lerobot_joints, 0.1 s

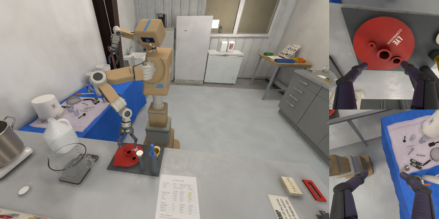R joints 122 23 -101 63 -83 37 154, 493 -186 427, 12 37 -92, 95 -32 0, 75, tips 0 -46 146, 0 45 147. L joints 91 25 127 125 42 -33 139, 103 586 90, -3 33 -94, -99 -10 0, 78, tips 0 47 146, 0 -47 147. Torso joints 646. Base. Camera -238 1173 807, 12 -82 -56, -99 -14 -1
{"right_j1.pos": 122.1, "right_j2.pos": 23.1, "right_j3.pos": -101.3, "right_j4.pos": 62.9, "right_j5.pos": -83.5, "right_j6.pos": 36.9, "right_j7.pos": 154.0, "right_grip.pos": 59, "right_thumb_x.pos": 0.0, "right_thumb_y.pos": -45.8, "right_thumb_z.pos": 146.2, "right_index_x.pos": 0.0, "right_index_y.pos": 45.3, "right_index_z.pos": 146.7, "left_j1.pos": 91.3, "left_j2.pos": 25.0, "left_j3.pos": 127.1, "left_j4.pos": 124.7, "left_j5.pos": 42.0, "left_j6.pos": -33.1, "left_j7.pos": 139.2, "left_grip.pos": 61, "left_thumb_x.pos": 0.0, "left_thumb_y.pos": 47.3, "left_thumb_z.pos": 146.3, "left_index_x.pos": 0.0, "left_index_y.pos": -46.8, "left_index_z.pos": 146.7, "t1.pos": 646.4, "forward.pos": 0.0, "left.pos": 0.0, "turn_left.pos": 0.0}

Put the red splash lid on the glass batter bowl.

{"right_j1.pos": 122.1, "right_j2.pos": 23.0, "right_j3.pos": -101.3, "right_j4.pos": 62.9, "right_j5.pos": -83.5, "right_j6.pos": 36.9, "right_j7.pos": 154.0, "right_grip.pos": 59, "right_thumb_x.pos": 0.0, "right_thumb_y.pos": -46.0, "right_thumb_z.pos": 146.2, "right_index_x.pos": 0.0, "right_index_y.pos": 44.9, "right_index_z.pos": 146.7, "left_j1.pos": 89.8, "left_j2.pos": 25.1, "left_j3.pos": 128.4, "left_j4.pos": 123.3, "left_j5.pos": 41.1, "left_j6.pos": -33.5, "left_j7.pos": 140.7, "left_grip.pos": 55, "left_thumb_x.pos": 0.0, "left_thumb_y.pos": 43.3, "left_thumb_z.pos": 146.3, "left_index_x.pos": 0.0, "left_index_y.pos": -41.8, "left_index_z.pos": 146.7, "t1.pos": 646.4, "forward.pos": -0.1, "left.pos": -0.1, "turn_left.pos": 0.0}
